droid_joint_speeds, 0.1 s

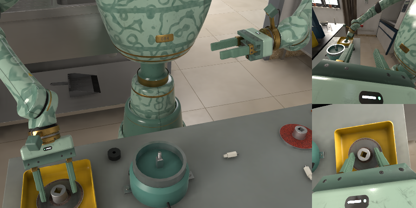R joints 50 58 -80 87 -149 39 35, 527 -366 28, 57 6 -82, 11 -99 0, 58. L joints 46 60 -70 112 -41 49 -120, 353 89 243, -6 -99 -14, -98 8 -16, 60. Torso joints 438. Camera 1011 -269 620, -77 21 -61, 27 96 1

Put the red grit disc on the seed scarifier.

[-0.01, -0.02, 0.00, -0.03, 0.00, -0.02, 0.00, 0.48, 0.66, 0.06, -0.85, -0.02, 0.67, -0.16, -0.50, 0.46, 0.008]
